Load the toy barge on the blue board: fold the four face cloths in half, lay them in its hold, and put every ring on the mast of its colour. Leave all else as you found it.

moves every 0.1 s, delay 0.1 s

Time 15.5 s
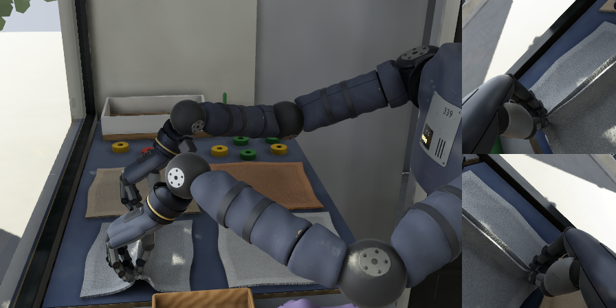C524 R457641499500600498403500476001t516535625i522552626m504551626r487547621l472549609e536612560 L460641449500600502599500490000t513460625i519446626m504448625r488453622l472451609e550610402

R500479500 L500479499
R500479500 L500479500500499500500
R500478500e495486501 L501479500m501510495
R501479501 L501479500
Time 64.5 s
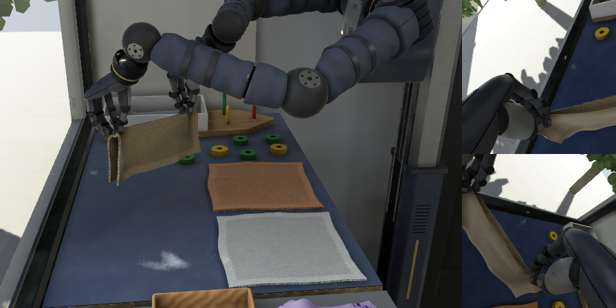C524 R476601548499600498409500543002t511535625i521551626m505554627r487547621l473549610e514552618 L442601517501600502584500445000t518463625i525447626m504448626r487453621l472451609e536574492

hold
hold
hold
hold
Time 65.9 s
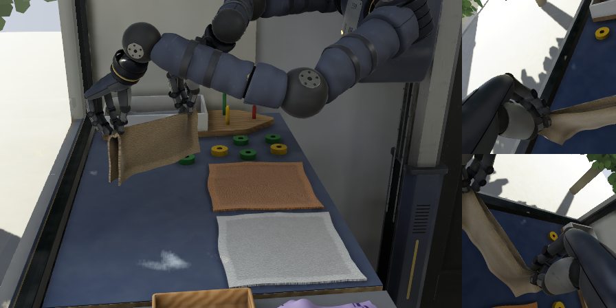C524 R476601549499600498410500543002t511535625i521551626m505554627r487547621l473549610e514552619 L442601518501600502584500445000t518463625i525447626m504448626r487453621l472451609e536574492

R500500503500501500500 L499500503499501500500 B500500458
B500500447
L499499504 B500500438
R500500503 B500500431
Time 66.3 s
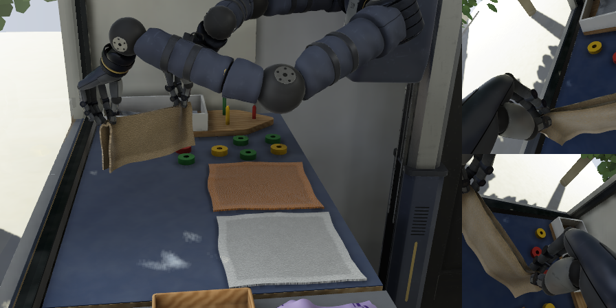C524 R471601564499600499415500553002t511535625i521551626m505554627r487547621l473549610e517552629 L434602537501600501577500436000t519463625i525447626m504448626r487453621l472451609e524574501

L500499501 B500500425
Rt508534485 B500500422
B500500422
B500500425
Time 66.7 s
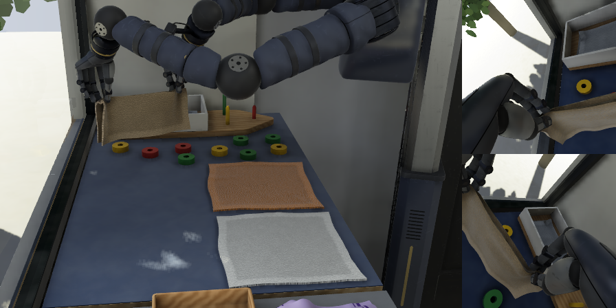C524 R466602591499600499427500568002t510535625i521550625m505554627r487547621l473549610e525552648 L425602571501600501563500423000t519463625i525447626m504448625r487453621l472451609e504574522

B500500430
B500500436
B500500445
B500500456
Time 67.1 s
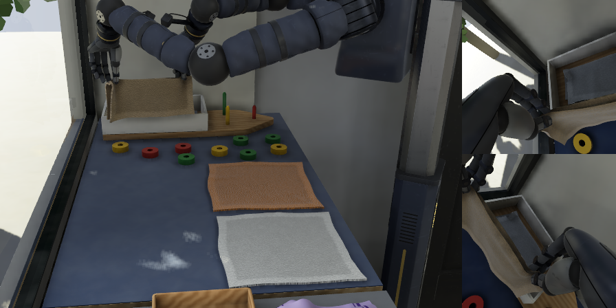C524 R468602625498600499445500583001t509536625i520550625m505555627r487547621l473549610e537552665 L423602616502600500543499410000t520463625i525447626m504448625r487453621l472451609e490574546

R500499498 L500500498 B500500469
B500500482
L500500497i495518492
R500500497 L500499497
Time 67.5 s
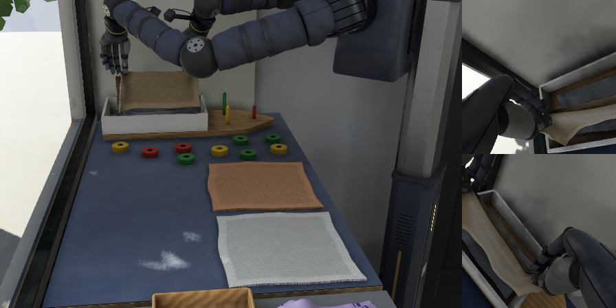C524 R471601639498600499454500589001t509536625i520550625m505555627r487547621l473549610e544552671 L425602635501600500534499406000t520462625i525447626m504449625r487453621l472451609e485574558

hold
hold
L500500501
hold
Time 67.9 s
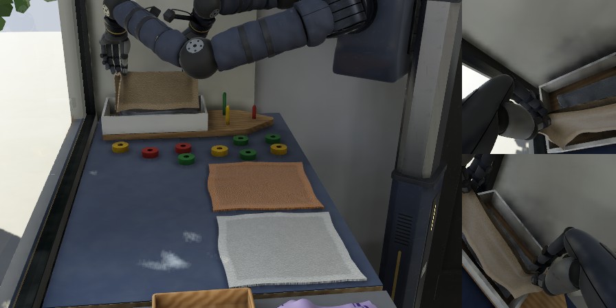C524 R471601638498600499454500589001t509536625i520550625m505555627r487547621l473549610e544552671 L425601634502600500534500406000t519462625i519446626m504449625r487453621l472451609e485574558

hold
hold
hold
R500500500
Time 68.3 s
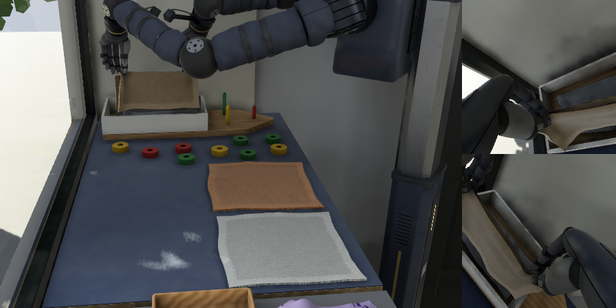C524 R471601638498600499454500589001t509536625i520550625m505555627r487547621l473549610e544552671 L425601634502600500534500406000t519462625i519446626m504449625r487453621l472451609e485574558

hold
hold
hold
hold
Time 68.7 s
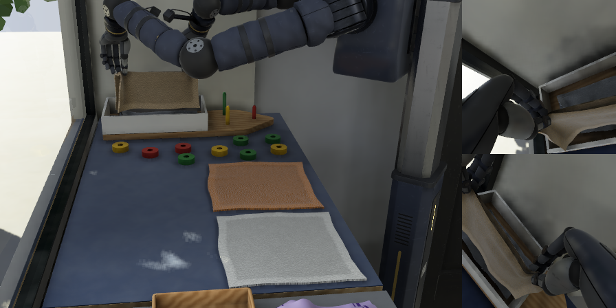C524 R471601638498600499454500589001t509536625i520550625m505555627r487547621l473549610e544552671 L425601634502600500534500406000t519462625i519446626m504449625r487453621l472451609e485574557

hold
hold
hold
hold
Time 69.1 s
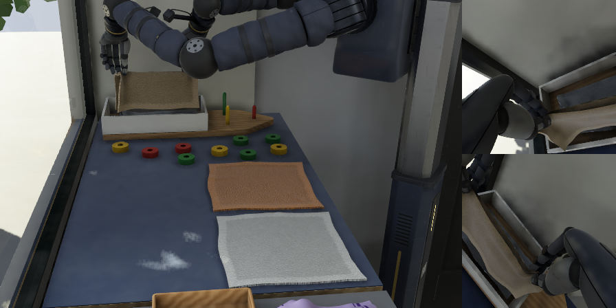C524 R471601638498600499454500589001t509536625i520550625m505555627r487547621l473549610e544552671 L425601634502600500534500406000t519462625i519446626m504449625r487453621l472451609e485574557

hold
R501502500 L501502499
R501504499 L501504498
R502507498500499500500 L500507497
R502510497 L500509497
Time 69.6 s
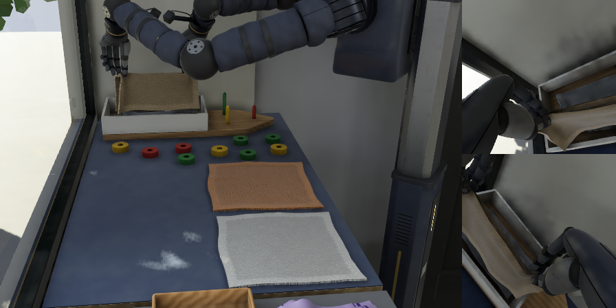C524 R471602638498600499454500589001t509536625i520550625m505555627r487547621l473549610e544552670 L426602633501600500534500406000t519462625i519446626m504449625r487453621l472451609e485575557

R501512497500499500500 L500512497
R501513497500498500500 L500513497
R501514498 L499514497500499500500
R501515499500498500500 L499514498
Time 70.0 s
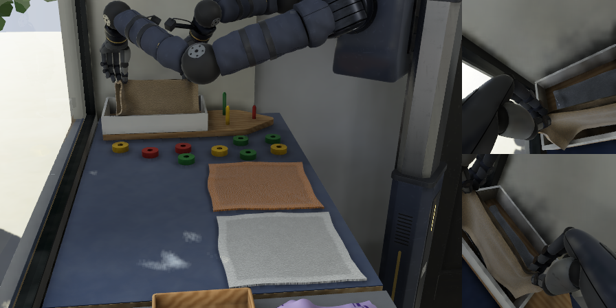C524 R471608637498600499451500587001t509536625i520550625m505555627r487547621l473549610e544555670 L426608632502600500534500406000t519462625i519446626m504449625r487453621l472451609e486577556

R501514500 L499514499
R501513502 L500513501
R500512507500501499500 L499511506
R499510512500502499500 L498509512
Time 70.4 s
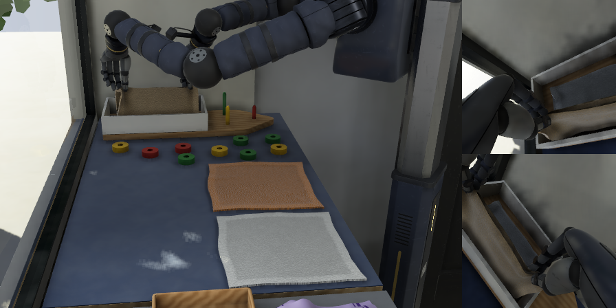C524 R471613637498600499450500587001t509536625i520550625m505555627r487547621l473549610e544558670 L426613631502600500534500406000t519462625i519446626m504449625r487453621l472451609e487579555

R499509515500502500500 L497509515
R499510516500502500500 L497509516
R499511515500502500500 L498510515
R499511514500503500500 L498510513
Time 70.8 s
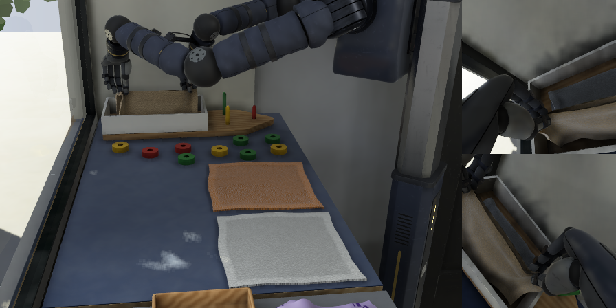C524 R470617643499600499453500588001t509536625i520550625m505555627r487547621l473549610e545560672 L425618638502600500534499406000t519462625i519446626m504449625r487453621l472451609e487580561

R499511513 L498511512
R499512512500502500500e503511505 L498511512
R500512512500502500500e503512504 L498512512
R500512512500503500500 L498511512
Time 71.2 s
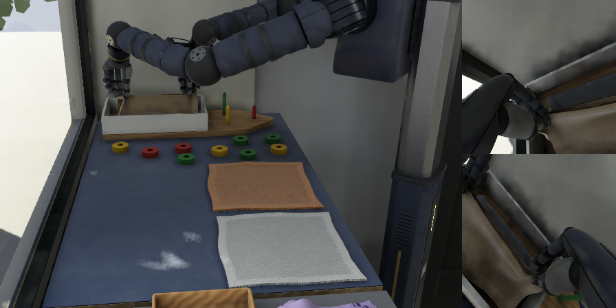C524 R470622648499600500456500590001t509536625i520550625m505555627r487547621l473549610e546564674 L424622643502600500534500406000t519462625i519446626m504449625r487453621l472451609e488581566

R499512512 L498511511
R499513512500502500500 L499512511
R499513512 L499512510
R500513511 L498512511
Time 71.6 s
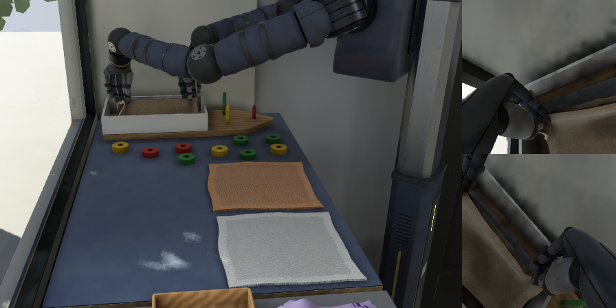C524 R469627653498600500459500591001t509536625i520550625m505555627r487547621l473549610e547567675 L424628648502600500534499406000t519462625i519446626m504449625r487453621l472451609e488581572

R500513511 L498512510
R500513510 L499512510
R500513509 L499512508
R500512508 L499511507
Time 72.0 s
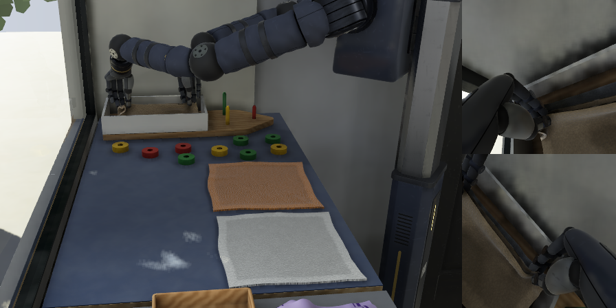C524 R469633657498600500459500591001t508536625i520550625m505555627r487547621l473549610e548570676 L423633652502600500534499406000t519462625i519446626m504449625r487453621l472451609e489581578

R500510507e503510502 L499509506
R500508506e503510501 L499507505
R500506505e503507501 L499505504
R500504504 L499503503
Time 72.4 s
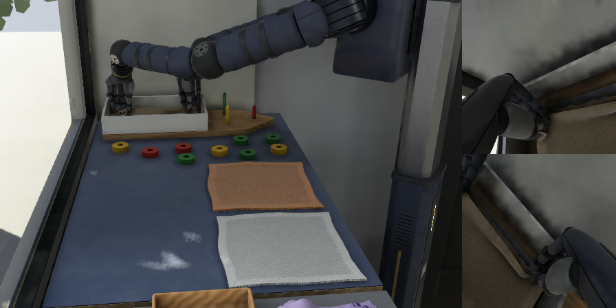C524 R468636659498600500459500591001t508536625i520550625m505555627r487547621l473549610e549573677 L423637654502600500534499406000t519462625i519446626m504449625r487453621l472451609e490581582

R501503502
hold
L500500500
hold
Ri499483492 Ll500499500
R501500501t509525490i499490496m499492495r500505501l499504500 L500499500t499478491i501512495m500502498r500495501l499495500
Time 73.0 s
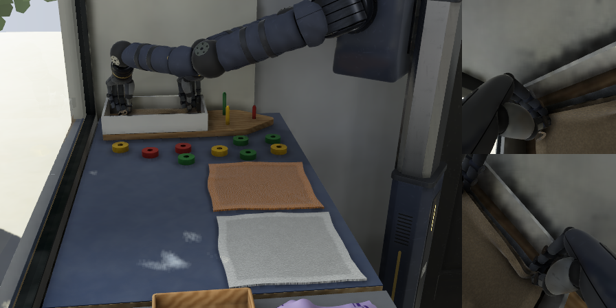C524 R468637660498600500459500591001t508536625i520550625m505555627r487547621l473549610e549574677 L423637655502600500534500406000t519462625i519446626m504449625r487453621l472451609e490581584

R501499500t507507497i500504500m499503498r500507500l498514501 L500498500t497495497i501500498m500493500r499487501l499489500
R501498500t507495500i501513501m500508498r499519502l499515501 L500497499t496507499i501489500m500489500r500485500l499482501
R501497500t507493500i501514500m501509498r500514501l500513500 L500497499t496510500i500490499m500489500r501491499l501488500
R500497500t505491501i501512499m500507499r500508499l501505499 L500497499t497511500i500492499m500491500r501493500l501494499
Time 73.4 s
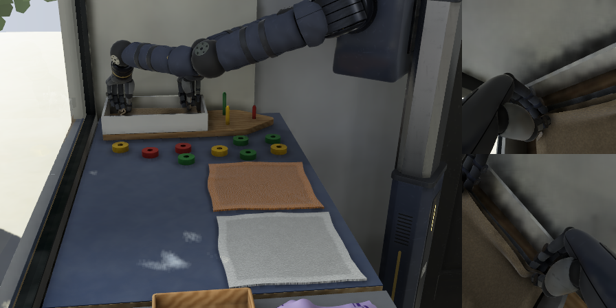C524 R469637660498600500459500591007t512536624i520556626m504559626r487556622l471561611e549574677 L423637655501600500535500406005t517462624i521442626m504442625r487442622l471440610e490581583

R500497500t501496500i500504499m500503500r501502499l501502499 Lt499505501i500498500m500497501l501498499
Rm500500501 Lt500501500
Rt499501500i500498500m500499500 Lt500497500i500499500m500499500r500502500l500502500
Rm500499500 Lt501492498i500502499m500502499r500505500l500505500
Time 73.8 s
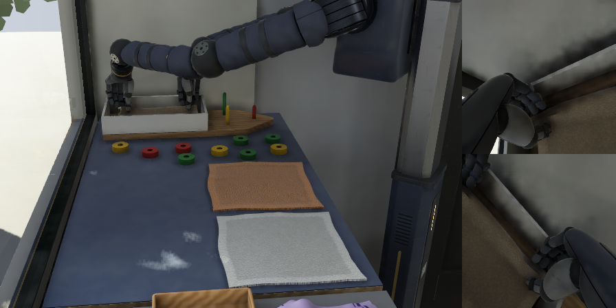C524 R469636660498600500459500591022t516529624i521566625m504565625r488565622l472566609e549574677 L423636654502600500535500406022t515472624i521435626m504435626r488435622l472433609e490581583

Lt500494499
hold
hold
R500496500 L501495500
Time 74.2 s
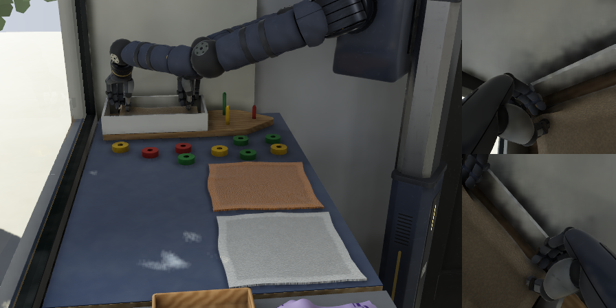C524 R469636660498600500459500591020t515529624i521564625m504564625r488565622l473566609e549574677 L423636654502600500535500406014t515465623i521437625m504436625r488440622l472438609e490581583

R500491499 L501490500t500501500i500499500m500499500
R500484499 L500485499
R501480498 L500481498t500502501
R501480497 L501479496t500505501i500500501r500495500l500495500
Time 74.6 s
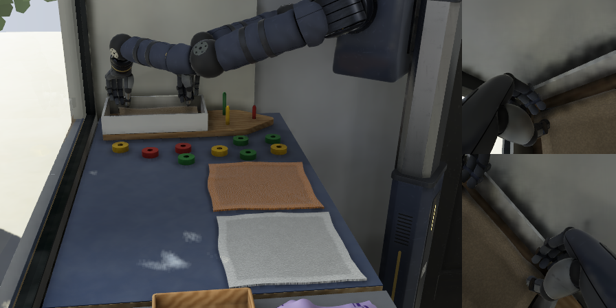C524 R468631659498600500459499591020t515529624i521564625m504564625r488565622l473566609e549572678 L423631654502600500535500406015t515466623i521436625m504436625r488440622l472438609e489580582

R501481495 L501480495i500500501
R501481492 L501481493501501500500
R502481490 L501481490
R502482488 L502482487500501500500
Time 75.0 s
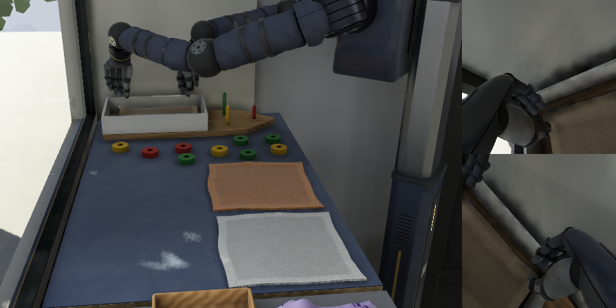C524 R469623657498600500459500591020t515529624i521564625m504564625r488565622l473566609e548569679 L423623652501600501534501406020t515471624i521436626m504435625r488435622l472433609e488579577

R503483486 L503483485
R503484482e496489492 L503484484500502499500
R503485482 L502486482e497495482
R502488485 L501489485
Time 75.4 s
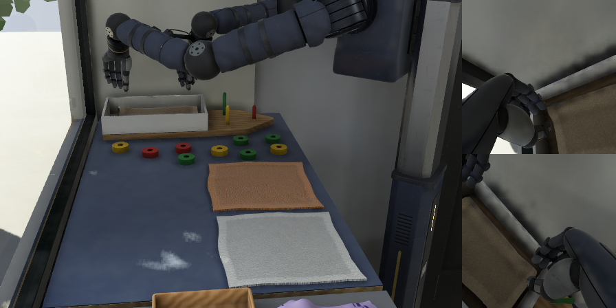C524 R470616650498600500459500591020t515529624i521564625m504564625r488565622l473566609e546565676 L424616645502600501532500405020t515471624i521436626m504435625r488435622l472433609e487578570

R502493489 L501492489
R501497495 L502496495
hold
hold
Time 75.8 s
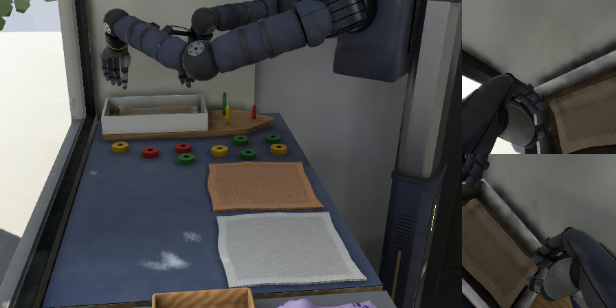C524 R470613646498600500459500591020t515529624i521564625m504564625r488565622l473566609e545563674 L424613641502600501532500405020t515471624i521436626m504435625r488435622l472433609e486577565

hold
hold
B500500506
B500500516
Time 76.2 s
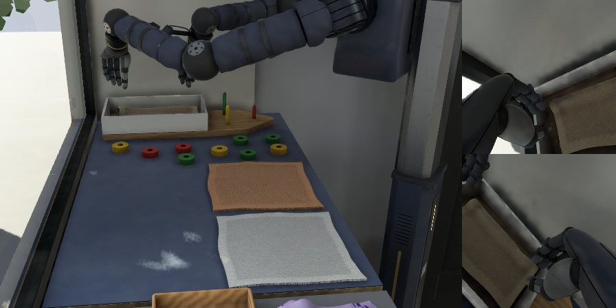C524 R470613646498600500459500591020t515529624i521564625m504564625r488565622l473566609e545563674 L424613641502600501532500405020t515471624i521436626m504435625r488435622l472433609e486577565

B500500529
R500500498 L499500497 B500500541
R500499497 B500500551
R500499497 B500500560
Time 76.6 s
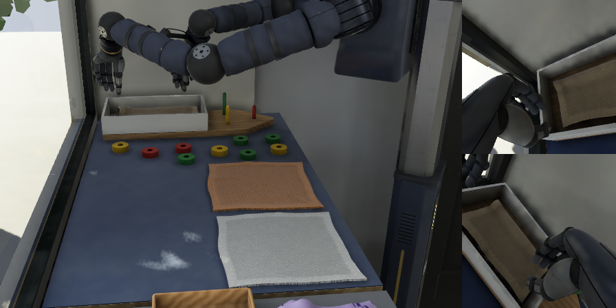C524 R467613633498600499450500587020t515529624i521564625m504564625r488565622l473566609e540563669 L421613624502600501541500409020t515471624i521436626m504435625r488435622l472433609e489577556

L501500498 B500500567
R501500499 B500500573
B500500577
B500500579
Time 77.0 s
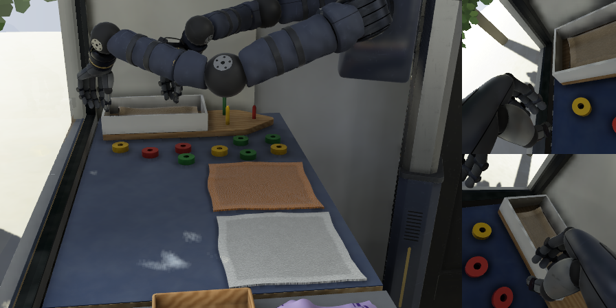C524 R463613604499600499434500575020t515529624i521564625m504564625r488565622l473566609e528563654 L420613585502600501558500419020t515471624i521436626m504435625r488435622l472433609e500577533

B500500580
B500500578
B500500575
B500500570
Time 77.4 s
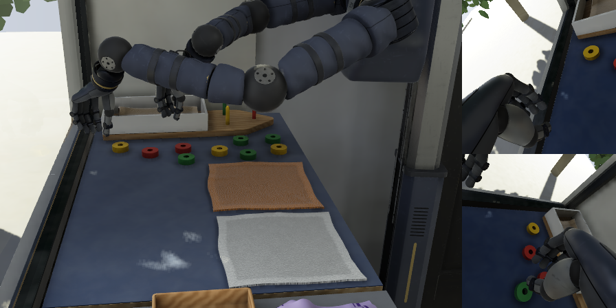C524 R466613569499600499418500558020t515529624i521564625m504564625r488565622l473566609e518563633 L429613541501600502575500434020t515471624i521436626m504435625r488435622l472433609e519577510

L500499501 B500500564
B500500556
B500500546
L500500502 B500500535
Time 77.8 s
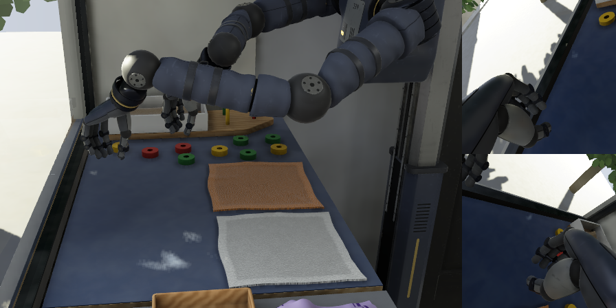C524 R474613546499600499410500544020t515529624i521564625m504564625r488565622l473566609e514563616 L441613513501600502585500448020t515471624i521436626m504435625r488435622l472433609e538577495

R499500502 L499500503 B500500523
B500500511
R498500503 L498499503
hold
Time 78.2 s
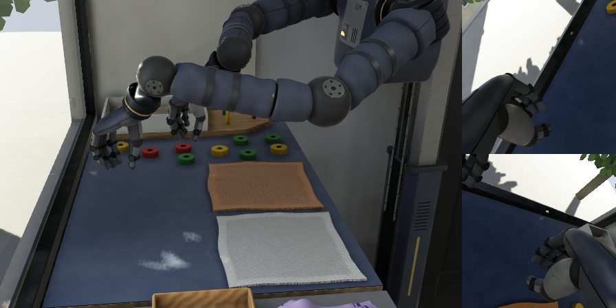C524 R478613536499600499407499537020t515529624i521564625m504564625r488565622l473566609e513563608 L448613500501600502589500454020t515471624i521436626m504435625r488435622l472433609e546577490

hold
hold
hold
R503501503500499500500t500494500i500506500m500506500r500506500l500507500 L505501501t500506500i500494500m500494501r500494500l500494500
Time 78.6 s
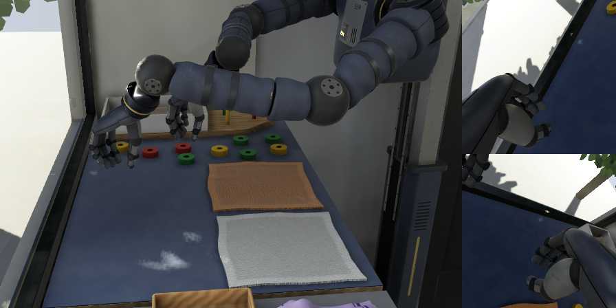C524 R478613537499600499407500537020t515529624i521564625m504564625r488565622l473566609e513563609 L448613501501600502589500454020t515471624i521436626m504435625r488435622l472433609e546577490

R506503506500497500500t500485500i500514500m500513500r500513500l500513500 L510502503500499500500t500514500i500486500m500486501r500487500l500486500
R509504510500496500500t500486500i500514500m500513500r500513500l500513500 L516504506500498500500t500514500i500486500m500486500r500489500l500486500
R513505513500495500500m500509500r500509500l500509500 L521506507500497500500r500491500
R517507516500493500500 L528508508500496500500
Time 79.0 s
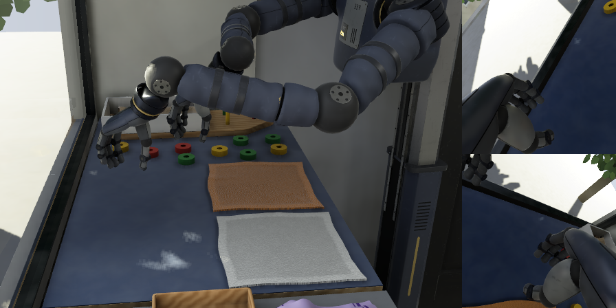C524 R480615540499600499405499532047t515516625i521578625m504577625r488578622l473580610e511564612 L453614503501600502590500456047t515484624i521422626m504422625r487423622l472419609e550580487

R519509518500492500500 L532508510500496500500
R520509519500491500500 L534509511500496500500
R520510520500491499500 L535509512500495500500
R520510520500491499500e492504522 L536510512501495499500
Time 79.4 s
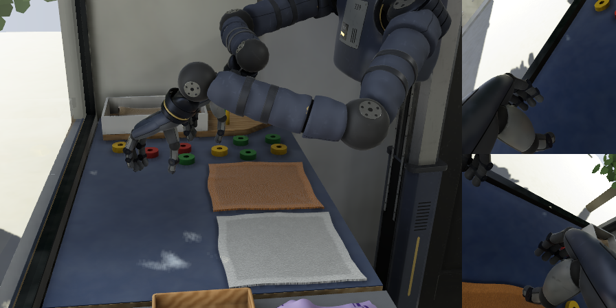C524 R488618546499600498403499522050t515514624i521580625m504580625r488580622l473583610e507568622 L465618506500600501592500461051t515486624i521421626m504420625r487420622l472418609e562585480

R520509519501491500500 L535510512501496499500
R520509518501491500500 L535510512500496500500
R520510518500491499500 L536510513500495500500
R519509518500491499500 L536509513500495500500
